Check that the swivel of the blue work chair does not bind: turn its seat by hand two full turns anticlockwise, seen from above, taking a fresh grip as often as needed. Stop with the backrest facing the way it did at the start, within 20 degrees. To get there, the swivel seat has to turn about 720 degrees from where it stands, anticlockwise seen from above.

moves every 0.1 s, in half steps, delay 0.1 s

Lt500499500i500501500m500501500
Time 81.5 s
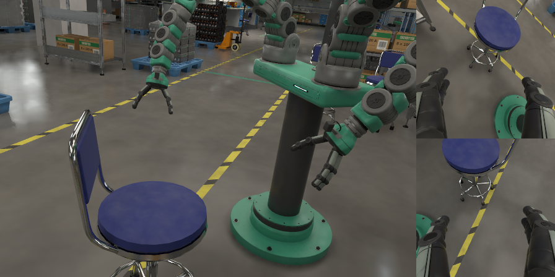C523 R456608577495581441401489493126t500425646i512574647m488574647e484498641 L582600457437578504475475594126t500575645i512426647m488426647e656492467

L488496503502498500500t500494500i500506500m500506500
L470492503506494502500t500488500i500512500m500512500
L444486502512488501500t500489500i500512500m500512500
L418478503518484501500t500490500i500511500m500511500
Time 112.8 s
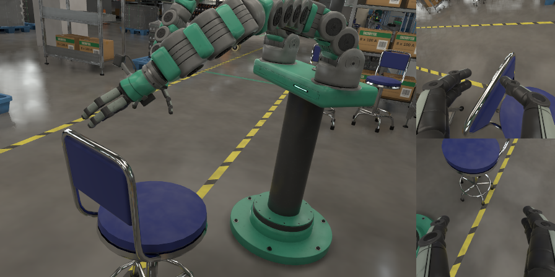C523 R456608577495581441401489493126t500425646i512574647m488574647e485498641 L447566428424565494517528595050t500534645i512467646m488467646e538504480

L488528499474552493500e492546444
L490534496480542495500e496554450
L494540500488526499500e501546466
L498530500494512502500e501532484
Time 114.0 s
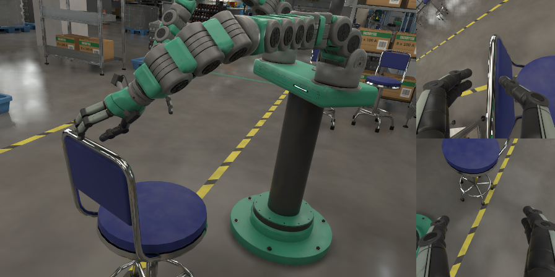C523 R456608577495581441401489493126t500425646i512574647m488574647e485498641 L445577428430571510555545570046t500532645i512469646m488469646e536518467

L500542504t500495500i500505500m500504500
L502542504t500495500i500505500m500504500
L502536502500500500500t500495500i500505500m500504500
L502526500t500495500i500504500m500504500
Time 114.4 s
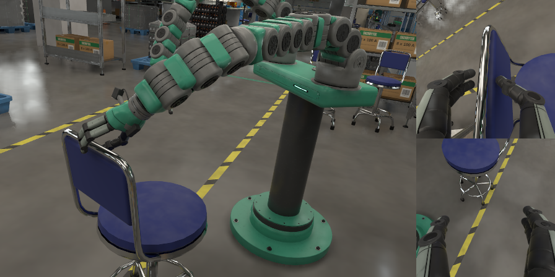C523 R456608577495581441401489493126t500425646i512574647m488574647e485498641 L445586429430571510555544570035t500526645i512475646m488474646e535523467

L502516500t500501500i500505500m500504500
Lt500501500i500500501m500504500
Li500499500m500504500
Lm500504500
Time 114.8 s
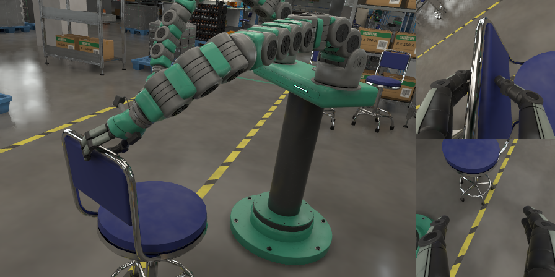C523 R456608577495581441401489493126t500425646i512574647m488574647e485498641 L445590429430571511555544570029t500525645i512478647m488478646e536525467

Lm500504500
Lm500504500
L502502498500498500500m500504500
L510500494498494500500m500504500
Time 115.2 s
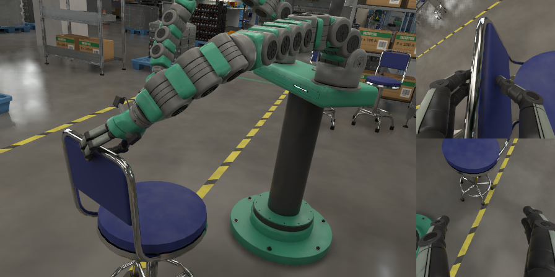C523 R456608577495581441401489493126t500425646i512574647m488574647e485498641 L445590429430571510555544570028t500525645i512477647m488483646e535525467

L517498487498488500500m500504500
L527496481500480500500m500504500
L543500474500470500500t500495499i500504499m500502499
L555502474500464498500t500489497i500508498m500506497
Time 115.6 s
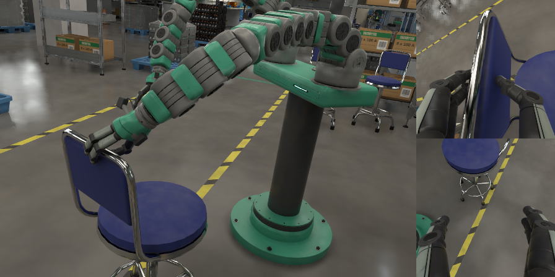C523 R456608577495581441401489493126t500425646i512574647m488574647e485498641 L449590426429570503548545575027t500525646i512477647m488485647e537518468

L559500479500462498500t500485495i500511497m500511495
L567500481500458498500t500488496
L571500485500456498500t500488496i500511497m500514495
L572500489500456498500
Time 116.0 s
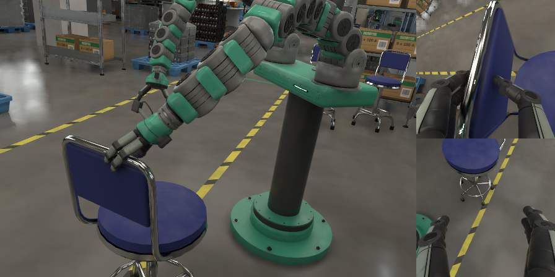C523 R456608577495581441401489493126t500425646i512574647m488574647e484498641 L462590420431570483525545586022t500520644i512479646m488483647e545505471

L568500497500458498500
L568496501498458498500
L568496507498458498500
L563500513500460498500
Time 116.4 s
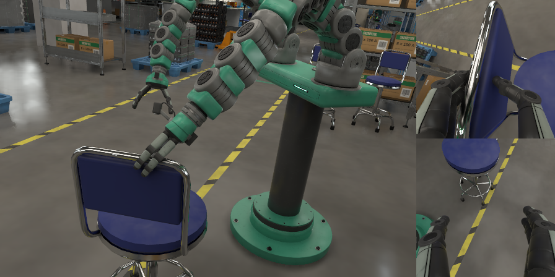C523 R456608577495581441401489493126t500425646i512574647m488574647e484498641 L478590418440570462496545589022t500521645i512480646m488484647e554497476

L565498517500458498500
L567502525500456498500
L567500533500454498500e525488527
L566500539500452498500e507480522
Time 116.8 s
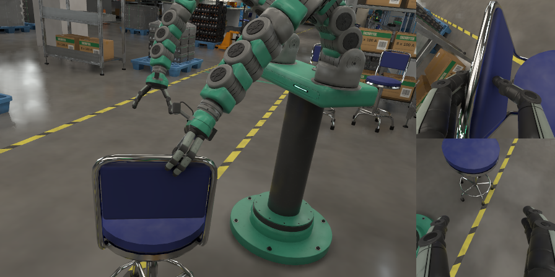C523 R456608577495581441401489493126t500425646i512574647m488574647e484498641 L493590422455571446468544584022t500520644i512479647m488484647e563496483

L566500545500450498500e489478526
R500500500 L564500553500448498500e471478535
L561500564500446498500t500491497i500513496m500516494e456476546
L555500568500446498500e448484554
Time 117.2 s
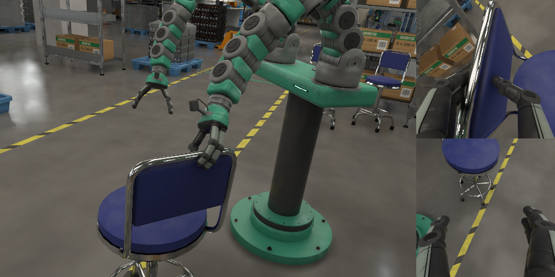C523 R456608577495581441401489493126t500425646i512574647m488574647e484498641 L508590431478571433440544567021t500519644i512479647m488483648e563492488

L545500572500446498500e439488563
R500500502 L537500577500446498500m500515494e437492567
L529500577500448498500e433498571
R500500500 L522500583498446498500e427500575
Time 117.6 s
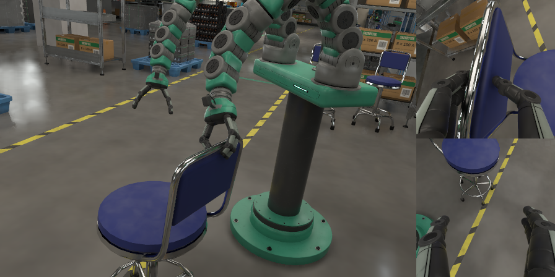C523 R456608577495581441401489493126t500425646i512574647m488574647e485498641 L520590447505571430419544539021t500520644i512479647m488484647e553489500

L514500584498446498500e427504579
L505500580500448498500e429508577
L499500580500450498500e427510577
L491500576498452498500e431516575
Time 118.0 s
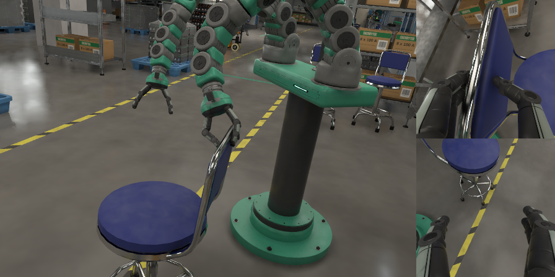C523 R456608577495581441401489493126t500425646i512574647m488574647e485498641 L524590465531571438410544506021t500520645i512480647m488484647e539489515

L485500569498456498500i500510496m500512495e439522573
L483500561500460498500e445528570
L478500557500462498500e447532566
L476502557498462500500
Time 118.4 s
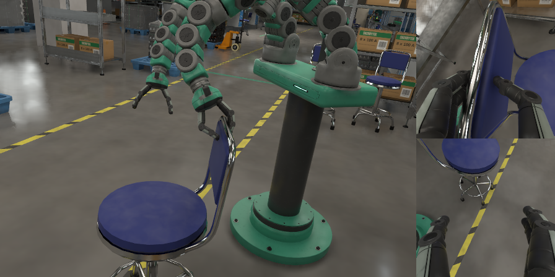C523 R456608577495581441401489493126t500425646i512574647m488574647e485498641 L522590481551571451414545476021t500521645i512480646m488485647e526492530

L474504549498466500500t500493498i500506498m500508497
L472500545500468498500t500499500i500501500m500501500
L475500535500474498500t500501500i500499500m500499500
L481502525500482500500t500501500i500499500m500499500
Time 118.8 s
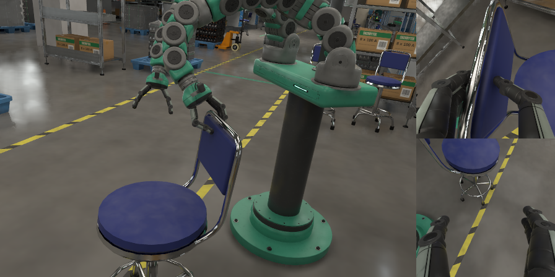C523 R456608577495581441401489493126t500425646i512574647m488574647e485498641 L517590493562571466423545454023t500522645i512480646m488484648e515499541

L487502517500486500500t500502500i500498500m500498500
Lt500503500i500498500m500498499
Lt500508500i500492500m500490499
Lt500513500i500488499m500481498
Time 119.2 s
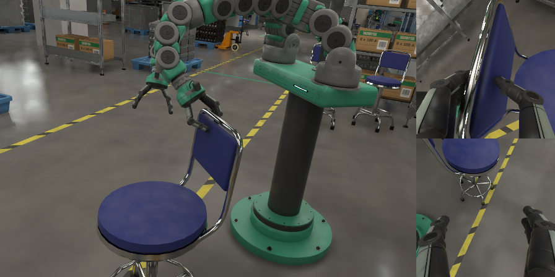C523 R456608577495581441401489493126t500425646i512574647m488574647e485498641 L514590497564571472428544447028t500524645i512477647m488481648e511503544

Lt500509501i500491500m500485499
Lm500492500
Lm500499500
L500496500t500503500i500496500m500498500
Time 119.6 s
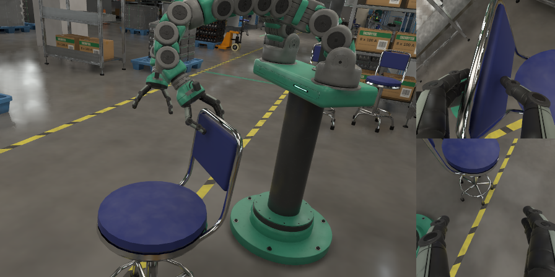C523 R456608577495581441401489493126t500425646i512574647m488574647e485498641 L514590497565571472428545447051t500535646i512467647m488466646e511503544

L502488500
L502476502500504500500i500497500m500498500
L504458502500512500500
L504448502502520502500
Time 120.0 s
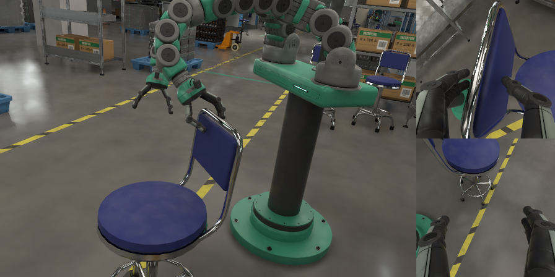C523 R456608577495581441401489493126t500425646i512574647m488574647e485498641 L514588497564571472427544447056t500537646i512464647m488464646e512500544

L504456502502528502500e544440496
L502462500502532504500e548444492
L502468500504536504500
L498476496504546504500
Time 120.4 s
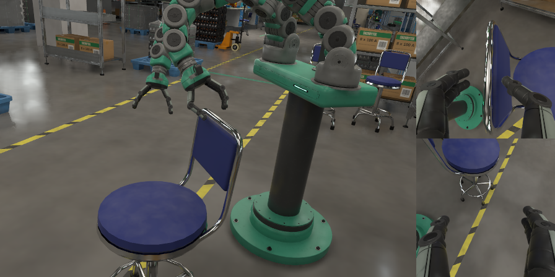C523 R456608577495581441401489493126t500425646i512574647m488574647e484498641 L515578497556573460417543464057t500538646i512464647m488464647e521486542

L492484492504554506500
R500500500 L486488489506560506500
L483490487508566506500t500498500i500502500m500502500
L483496485508568504500t500495500i500505500m500505500
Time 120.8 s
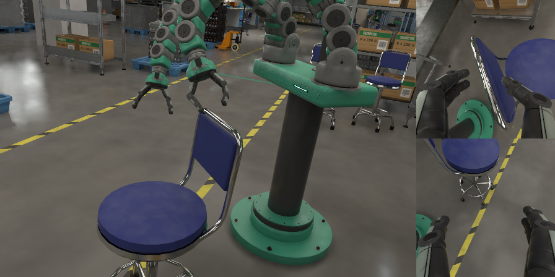C523 R456608577495581441401489493126t500425646i512574647m488574647e484498641 L513573495533576444409540501057t500538646i512464647m488464647e533475535

L483496485508570502500
L487500485508570500500t500495500i500505500m500505500e556464460
L487498485508570500500t500498500i500501500m500501500e556462462
L491498486508572500500t500494499i500505499m500505499e559464464
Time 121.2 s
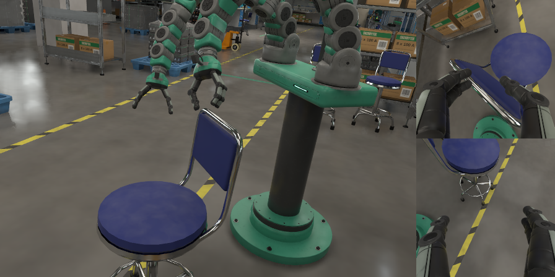C523 R456608577495581441401489493126t500425646i512574647m488574647e485498641 L508573492500579439422538550048t500533646i512468647m488468647e546467527

L497498488506572500500t500499500i500501500m500501500
L504500492504570500500t500494499i500505499m500505499
L510500496504568500500t500501500i500500501m500500501
L514500497504568500500t500501500
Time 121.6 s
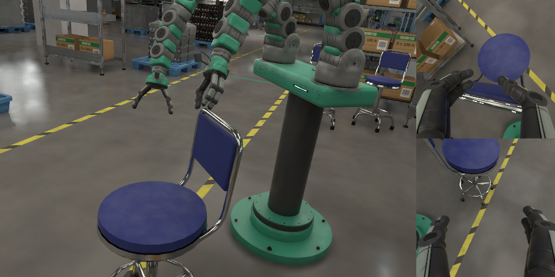C523 R456608577495581441401489493126t500425646i512574647m488574647e485498641 L506572491470581450460537584041t500529645i512471646m488471646e558460521

L520500501504568500500i500499500
L522498501502568502500
L522500503502568502500
L522500503502570504500
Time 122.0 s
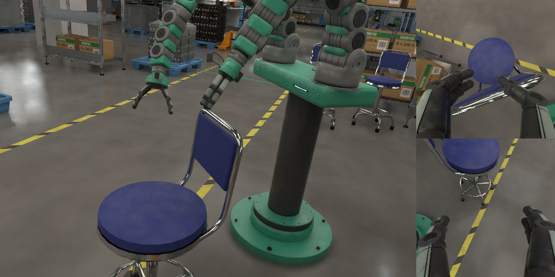C523 R456608577495581441401489493126t500425646i512574647m488574647e485498641 L510572492449582472507536593042t500530645i512471646m488471647e576460506

L524498503502572504500
L524500501500572506500
L522504501502572506500
L516506495502568506500
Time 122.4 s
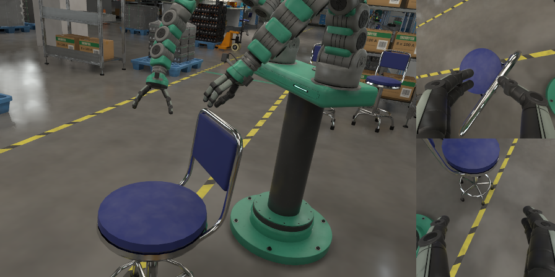C523 R456608577495581441401489493126t500425646i512574647m488574647e485498641 L515572496440580503553536577042t500530645i512471646m488471647e594465489

L510508490502562504500
L506512490504548504500
L502516494504532502500
L500510496502518500500
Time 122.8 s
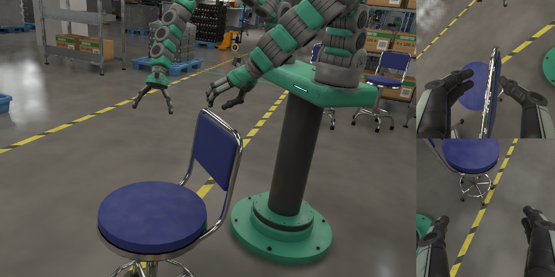C523 R456608577495581441401489493126t500425646i512574647m488574647e485498641 L518573496445578531580538546042t500530645i512471646m488471647e600473478

hold
L500500498
hold
Lt500499500i500501500m500503499
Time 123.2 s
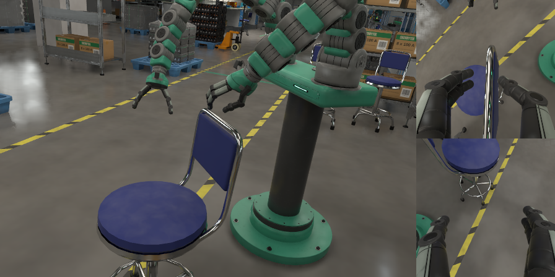C523 R456608577495581441401489493126t500425646i512574647m488574647e485498641 L519575496448577536584537540042t500530645i512471646m488471647e599476476

L498508498t500496500i500504500m500506499
L496520498
L496534498498500500500t500496500i500504500m500505500
L496542498t500496500i500504500m500504500
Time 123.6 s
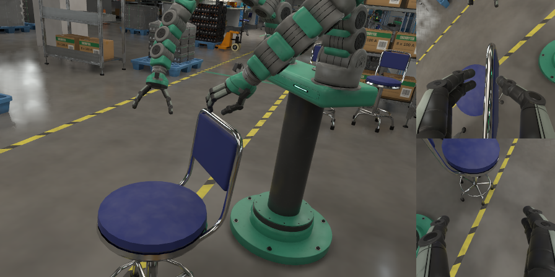C523 R456608577495581441401489493126t500425646i512574647m488574647e485498641 L518578495448577536583538540035t500527645i512474646m488476646e598477476

L496544498t500496500i500504500m500504500
L498540498t500496500i500504500m500504500
L498530500t500496500i500504500m500504500
L498518500t500496500i500504500m500504500
